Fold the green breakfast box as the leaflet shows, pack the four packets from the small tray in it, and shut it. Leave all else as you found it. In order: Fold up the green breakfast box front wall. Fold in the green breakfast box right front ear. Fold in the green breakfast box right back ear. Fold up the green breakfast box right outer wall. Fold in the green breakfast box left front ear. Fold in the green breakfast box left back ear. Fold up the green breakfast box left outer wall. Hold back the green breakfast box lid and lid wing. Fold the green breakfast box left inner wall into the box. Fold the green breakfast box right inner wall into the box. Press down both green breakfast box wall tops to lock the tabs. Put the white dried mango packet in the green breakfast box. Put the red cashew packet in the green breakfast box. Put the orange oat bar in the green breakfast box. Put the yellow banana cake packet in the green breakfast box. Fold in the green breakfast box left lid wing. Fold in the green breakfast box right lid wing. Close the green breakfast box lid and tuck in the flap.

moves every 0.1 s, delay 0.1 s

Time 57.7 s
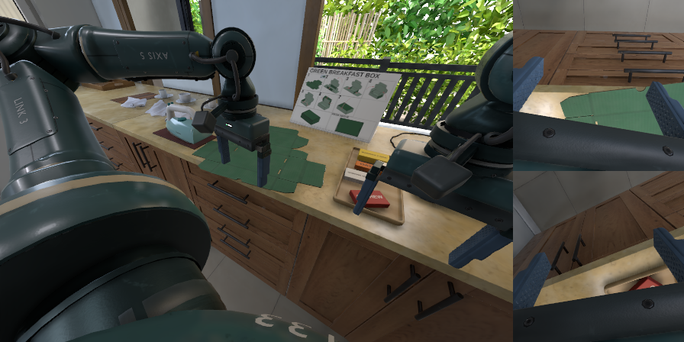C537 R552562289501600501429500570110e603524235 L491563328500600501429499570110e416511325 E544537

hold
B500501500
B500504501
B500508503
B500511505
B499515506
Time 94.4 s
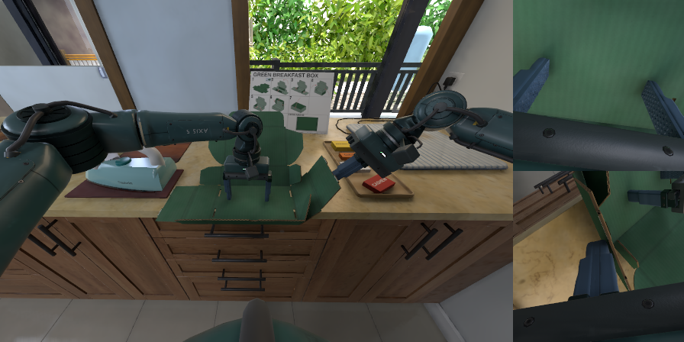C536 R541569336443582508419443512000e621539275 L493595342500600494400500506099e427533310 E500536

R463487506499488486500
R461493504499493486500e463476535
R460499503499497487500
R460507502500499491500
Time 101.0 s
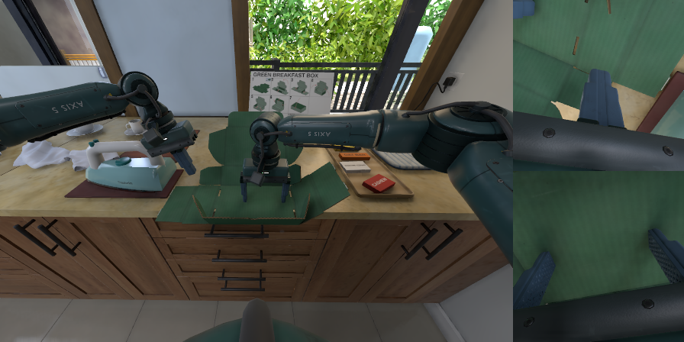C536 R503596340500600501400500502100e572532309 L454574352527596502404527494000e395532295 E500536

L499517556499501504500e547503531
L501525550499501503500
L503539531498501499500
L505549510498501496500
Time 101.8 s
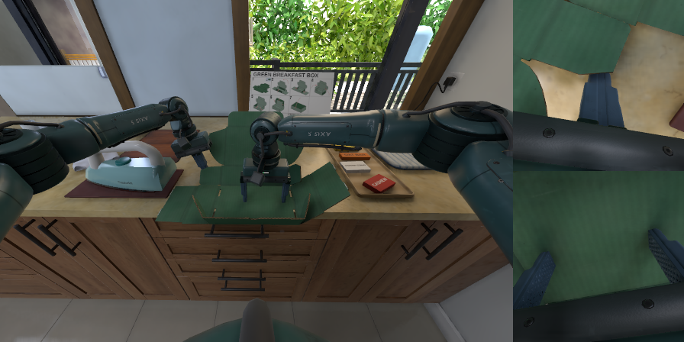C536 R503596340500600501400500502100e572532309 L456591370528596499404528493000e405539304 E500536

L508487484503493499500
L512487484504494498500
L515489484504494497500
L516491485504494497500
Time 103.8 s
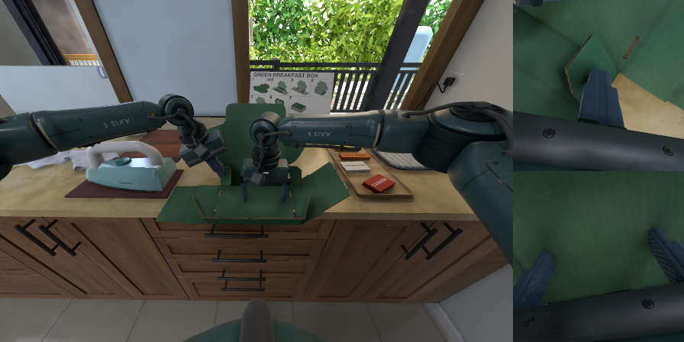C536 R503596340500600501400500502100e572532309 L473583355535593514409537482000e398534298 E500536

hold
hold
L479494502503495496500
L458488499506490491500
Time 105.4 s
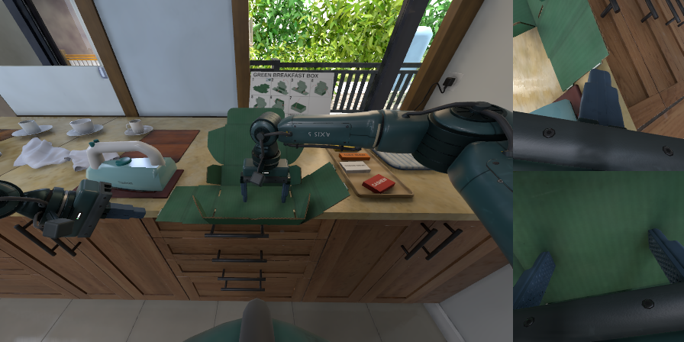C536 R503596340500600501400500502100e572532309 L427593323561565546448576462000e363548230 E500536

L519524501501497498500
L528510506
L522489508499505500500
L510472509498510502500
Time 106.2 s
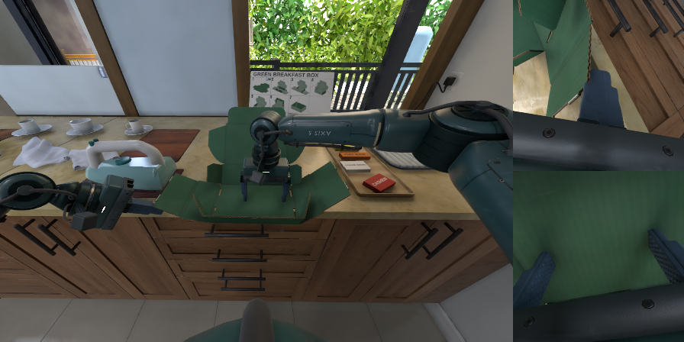C536 R503596340500600501400500503100e572532309 L439586328567566535441575470000e364547248 E500536

L517472520497516508500
L519473519497516509500
L524476517497516511500
L527479514497515512500
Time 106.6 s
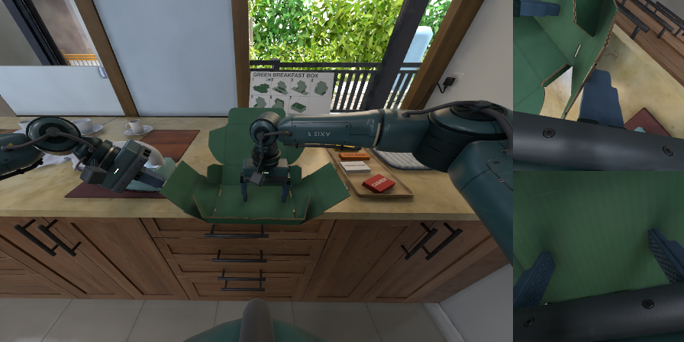C536 R503596340500600501400500503100e572532309 L447574336564575516427566483000e371540269 E500536

L530482511498514513500
L532485508499513514500
L535490504499510514500e533476534
L536494502500506513500e534476529
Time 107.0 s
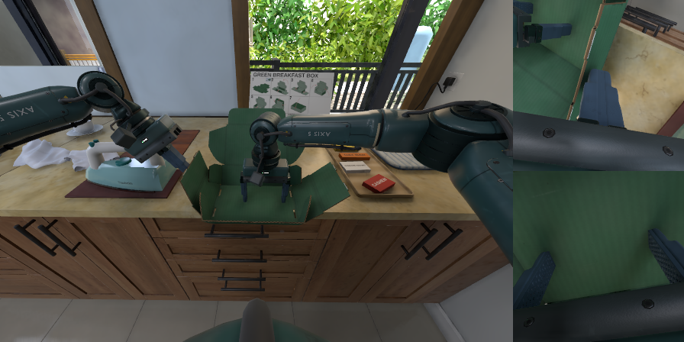C536 R503596340500600501400500503100e572532309 L460566339549587502413549498000e385531286 E500536

L536499501500503512500
L534503501500501509500
L522504501500500505500
hold
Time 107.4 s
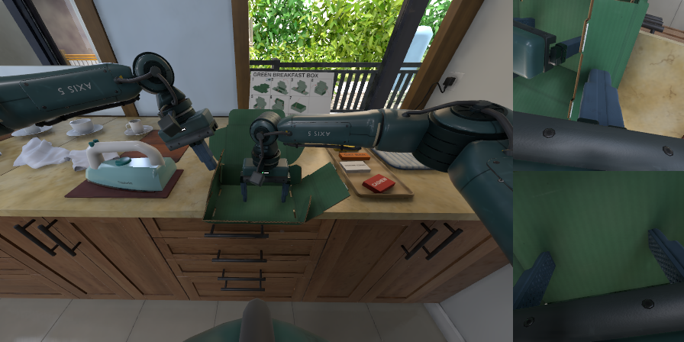C536 R503596340500600501400500503100e572532309 L475566339534594500406534502000e397525295 E500536

L500500501500500500500
hold
L501501501
L497501501500500499500
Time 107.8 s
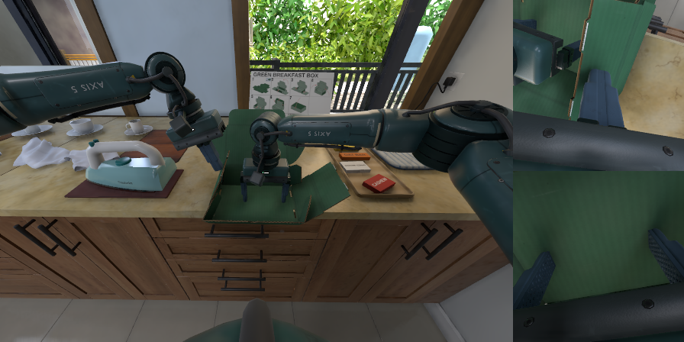C536 R503596340500600501400500503100e572532308 L475566339533594500406533502000e397524295 E500536

L479498502500500496500
L459497502499500494500
L448500502499500494500e466512473
L447503502500500495500
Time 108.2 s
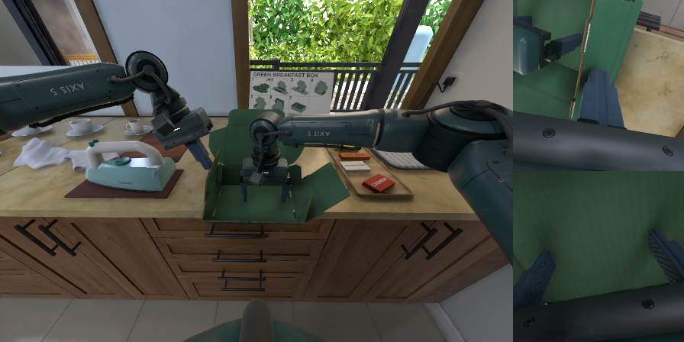C536 R503596340500600501400500503100e572532309 L464565339539592500408539502000e387528288 E500536

L446504502500500500500
R500506499499500500500 L448504501499499505540
R502484499499505500500 L463501499494493506540
R504458500499511501460 L479500496489487504540
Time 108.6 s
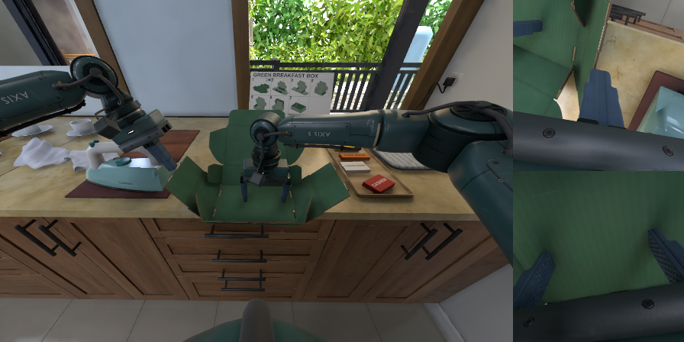C536 R504595340500600501400500504100e572531308 L441566339538592500408538500006e379532279 E500536

R510440502501516504460 L488499493487484503540
R518441504503520508460 L489499493487484503540
R531450508506526514460 L489499494487483503540e501494499
R541460512509530520467 L489499494487483503540
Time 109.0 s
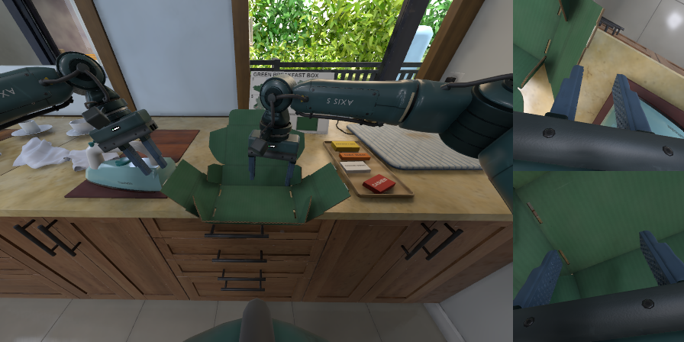C536 R509572341492600505405491529074e584522301 L436566337535593490409532472042e380530279 E500536

R547469514510532523500e567503462 L490498493487484502540
R547476515508533525500e561509459 L489499493488484502540
R541482517502532527500 L489500493488483502540
R535486519495530529500 L490501492488483501535
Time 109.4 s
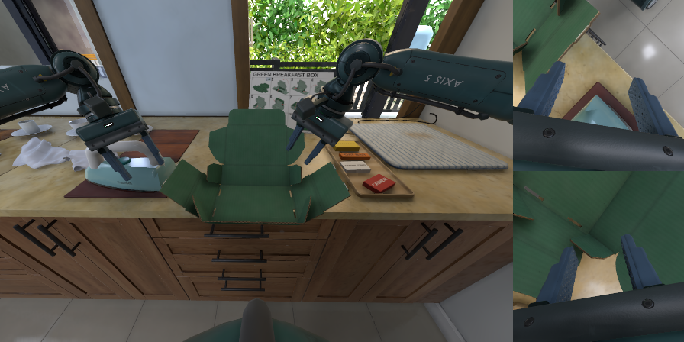C536 R529559347465590527439456565046e609525285 L431565334536592482419521445078e379530278 E500536

R527491521488527530500 L492502492489483500500
R520494521484525531500 L493503492489482500500
R514497521481522531500 L495505491490481499500
R511499521479520531500 L497506490492481498500
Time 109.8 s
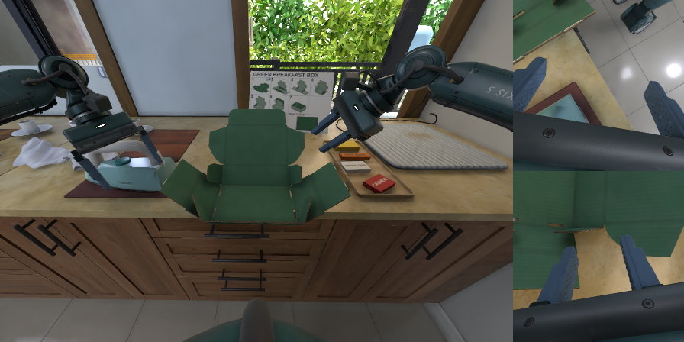C536 R540555355439573531492455589046e617534279 L427566330541588477437509423108e376532274 E500536

R508500520477518531500 L500508489494481497500
R506501520477517532500 L503510488496480497500
R504502520477517532500 L506512487498480496500e486508473
R504503520477516532500 L509513487499480495500
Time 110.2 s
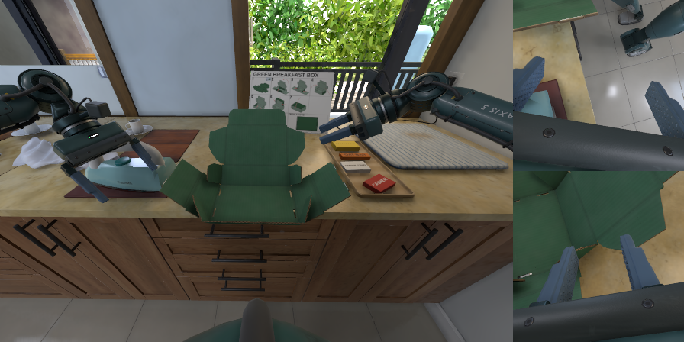C536 R543555364417548529530494595046e618543280 L428570325551584483463504407108e370535265 E500536

R504502521477516532500e500518501 L511515486500480494500
R503503522476516532500 L512518487501481495500
R502505523476515532500 L514524490502485496500
R501510525477513531500 L516527493502490497500
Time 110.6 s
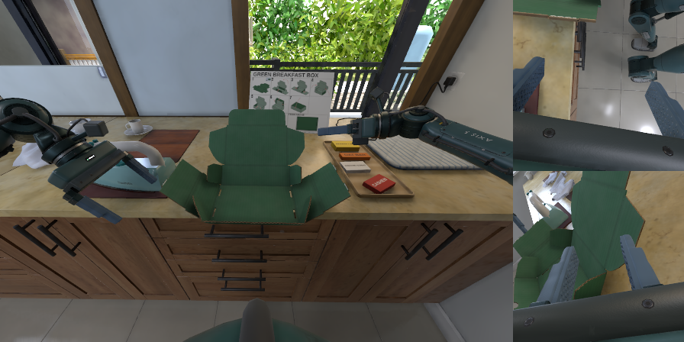C536 R544556374409518538542545579046e617552281 L433577320560580500491507401108e366542253 E500536

R496521531481507524500 L511518496501495498500
R491529533487500516500
R492521522494498508500
R496508507 L499500500
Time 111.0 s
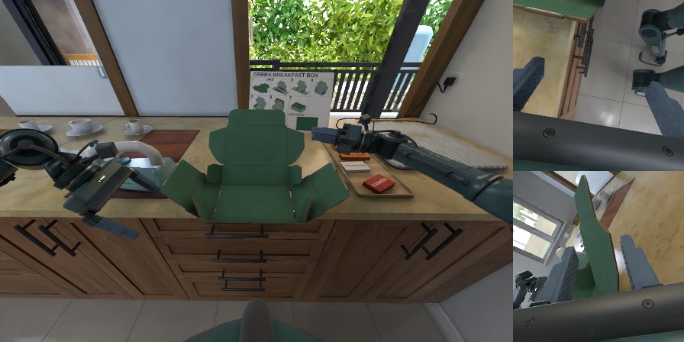C536 R542565386409499542528574561046e607562290 L436583318562579505498508400108e365543250 E500536

R500499500
hold
hold
hold
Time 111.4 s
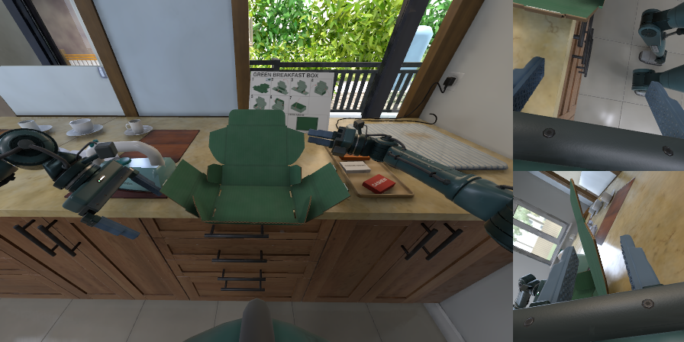C536 R542566387409499542527574561046e607562290 L436583318562579505498508400108e365543251 E500536

hold
R500499499
L500499499
hold
hold
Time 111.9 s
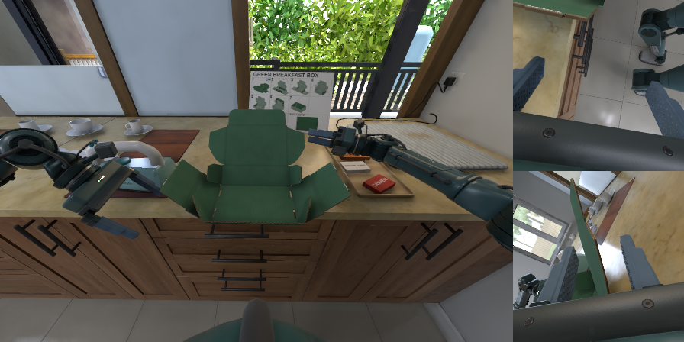C536 R542565387409499542527574561046e607562290 L436583318562579505498508400108e365543250 E500536

hold
R482500501502498503500
R464499502504496505490
R457501505503495505500
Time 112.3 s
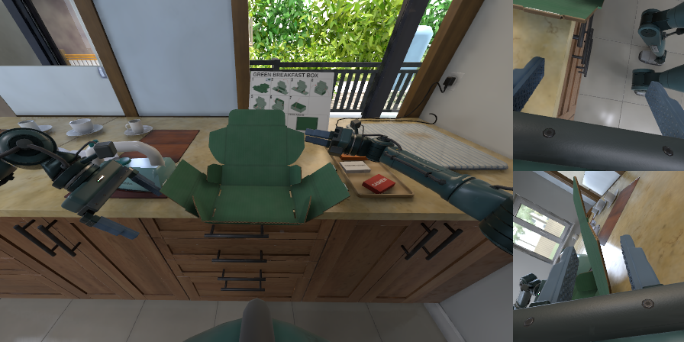C536 R534565387408494539523573564042e603564292 L436583318562579505498508400108e365543250 E500536

R461500506502496504479
R469497502503497503500
R478493496506498503483
R488486487512496504500e497505502
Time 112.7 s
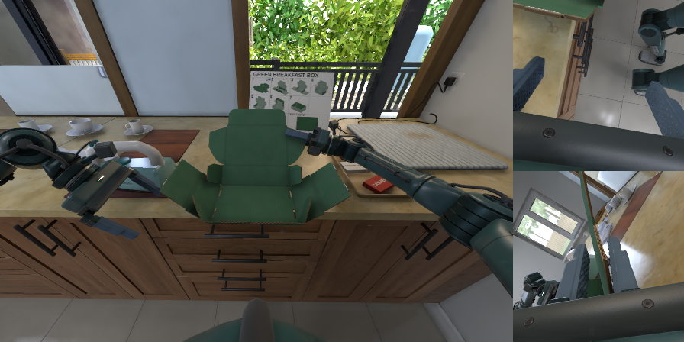C536 R521564388407487534515571569013e596567297 L436583318562579505498508400108e365543250 E500536

R494482480516493506496e500505498
R498481478517493505500
R500486480516494504492
R500492488510496502500
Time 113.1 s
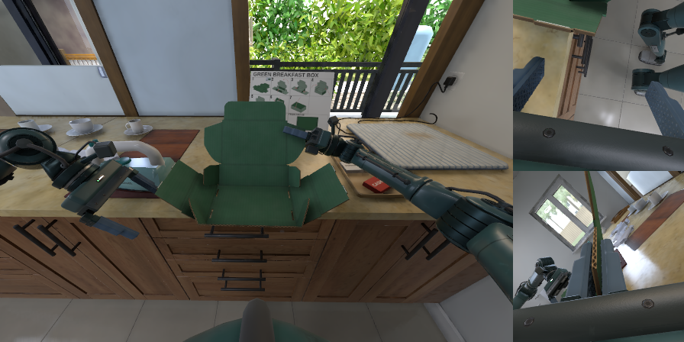C536 R519556379406474520504553585003e596569296 L436583318562579505498508400108e365543250 E500536

R500497496
R500499499
hold
hold
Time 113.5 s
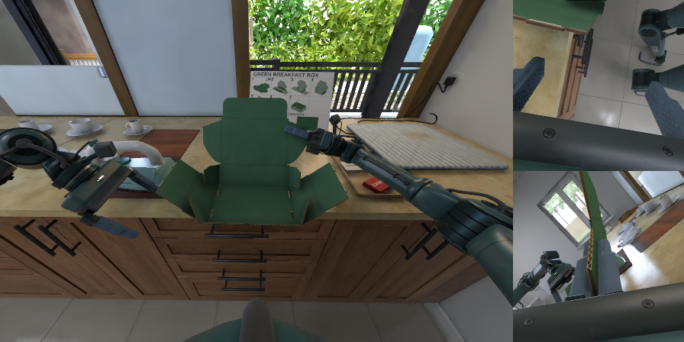C536 R519556378406473518502550586002e596570296 L436583318562579505498508400108e365543250 E500536

hold
hold
R499501500
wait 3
R500497499504500500500 L516489503505500503500
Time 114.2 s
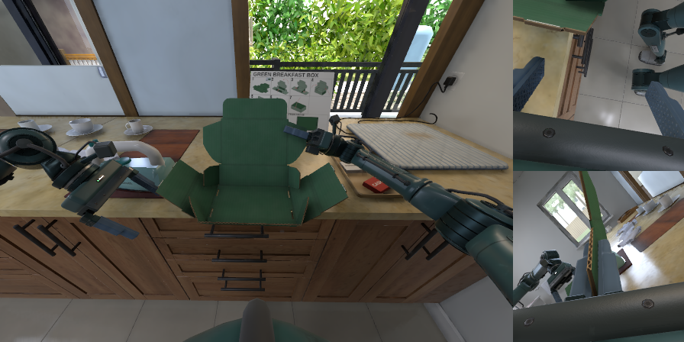C536 R519556378405473518502550586002e596570296 L436583318562579505498508400108e365543250 E500536

R500494498508500500500 L531478506509500506500
R501492497512500500500 L535476509510500507500
R500491496516500500500 L531480512509499507500
R499491495518501499500 L529485514510498508500e512479526
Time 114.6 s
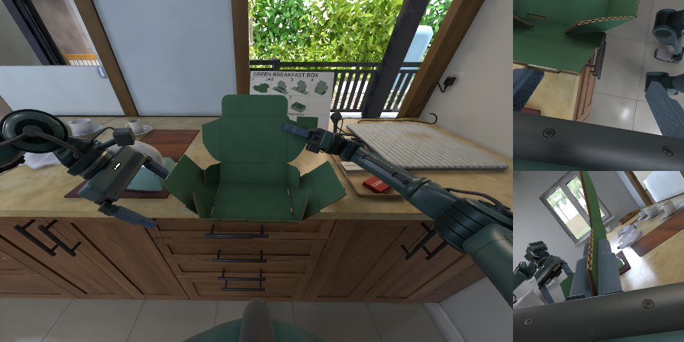C536 R519553377405471513502535594002e594570297 L449574322554583516497521402108e368537259 E500536

R500492493519501499500 L531489514511498508500e515477527
R500494492518500500500 L532494514512497509500e518476528
R499496493517500500500 L532499513512497509500
R500497495514500500500 L532503511512497509500
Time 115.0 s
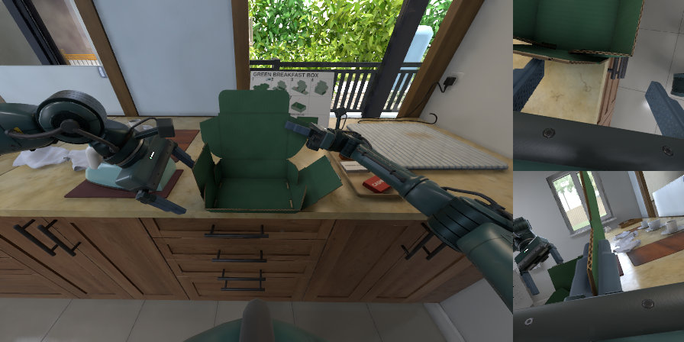C536 R519550374405469505502510599002e593570298 L463571328541585533497537407108e376527272 E500536

R500498495512500500500 L532507508511496509500
L531513504510496508500
L527518504508496507500
R500500501501501500500 L517515511504498504500
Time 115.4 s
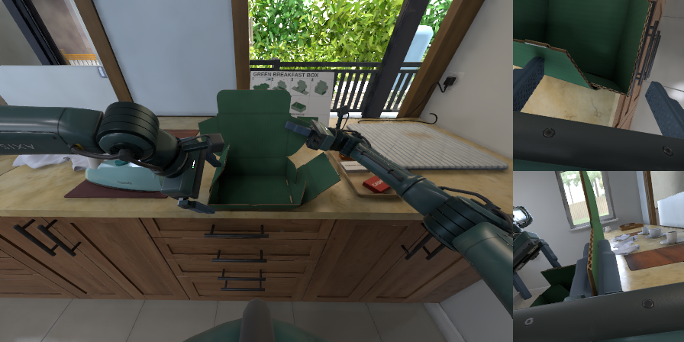C536 R519550372405469502502500600002e592570298 L476576330528583548497551414108e389520285 E500536

L508508522e514499513
L503504528
L503504529498500500500
L503504528497500500500
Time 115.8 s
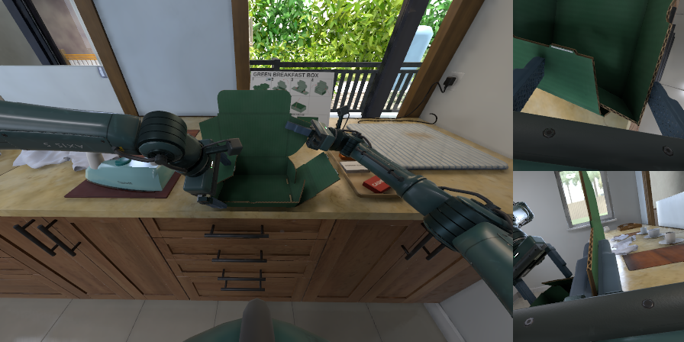C536 R519549373405469502503499600002e592570298 L479578341527583548498551414108e394520290 E500536

L503503526496500501500
L503504519490499503500
L503506511485498506500
L502508506482497508500
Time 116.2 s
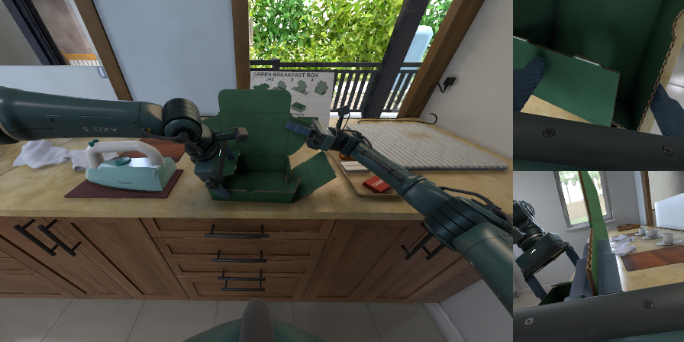C536 R520549373405469503504497600002e592570298 L480579348522590537497539408108e401520296 E500536

L500510504481497509500
L498512503481497510500
L496516503480497511500
L493519504480498511500
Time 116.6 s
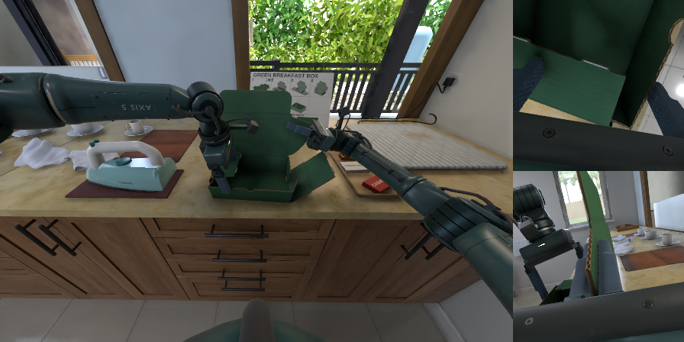C536 R520550373405469503504497600003e592571299 L480578350508598518496519402110e412519302 E500536

L491523503480498509500
L491525502483498506500
L491527501
R497500501
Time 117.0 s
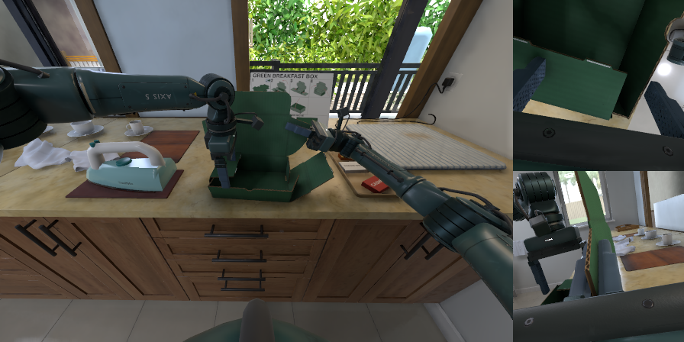C536 R519550373405469503504497600003e592571300 L479577351503600508496508400106e417519304 E500536

hold
L491526501
L492517501490500504500
L493507500491501503500e509501504
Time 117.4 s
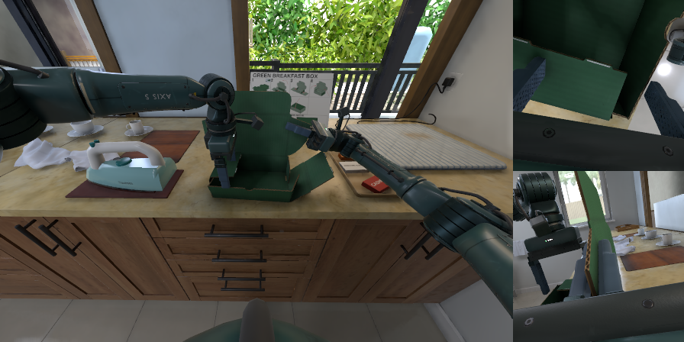C536 R520550373405469503504497600003e592571299 L479577350502600507494507400107e417519304 E500536

L495500499495500500500
L497495497501500497500
L497494490507500492500
L496494484511501489500
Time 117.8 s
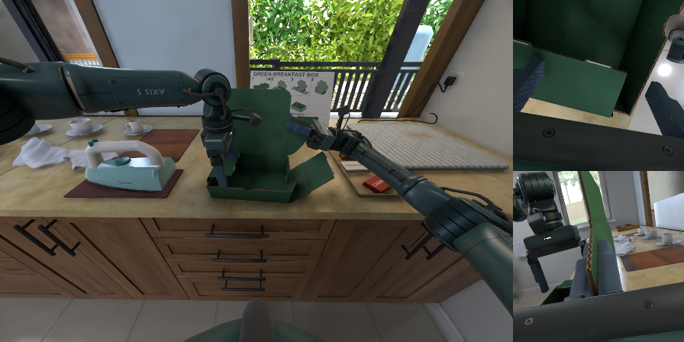C536 R519549372405469503504498600003e592570298 L478575348508599512494512401108e411517300 E500536

L494498480515502488500
L494501481518503488500
L494504483520503491500
L495505487520502494500
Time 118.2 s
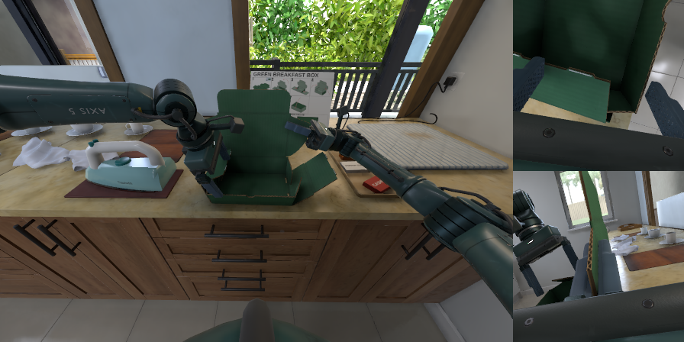C536 R519550372405469502503499600002e592570298 L476575340525590537494540408108e394519290 E500536

L498504492512502496500
L500502497504501498500
L500501501500500500500
hold
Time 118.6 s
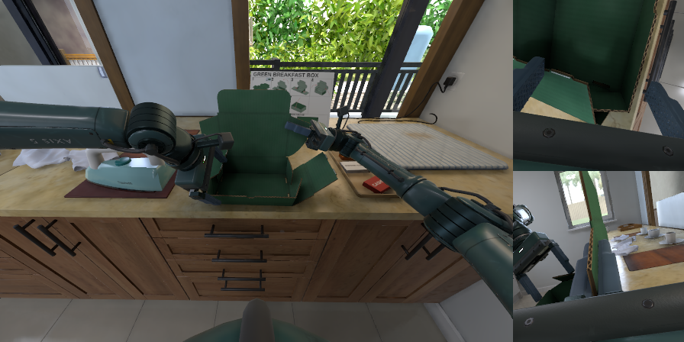C536 R519550372405469503503499600002e592571298 L475576339529584547495550414108e390521287 E500536

hold
R500502500 L500502501500499500500
R500503500 L500504503500498500500
R500504500 L500504508
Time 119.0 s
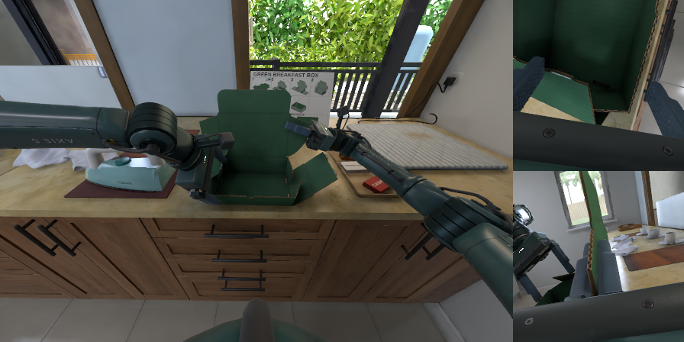C536 R519550372405468502503499600002e592571298 L475576339528584547496550414108e390521287 E500536

L501503513
L502502515
L502503515e508498506
L502503514499499500500
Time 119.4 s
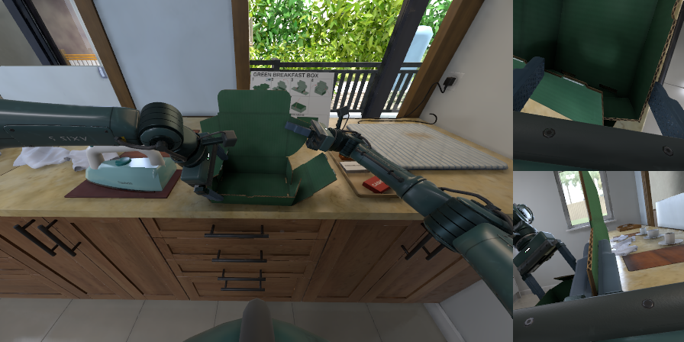C536 R519550373405469503503499600002e592571298 L476577345528584547496550413108e393521290 E500536

L503502513
L502501509499500500500
hold
hold
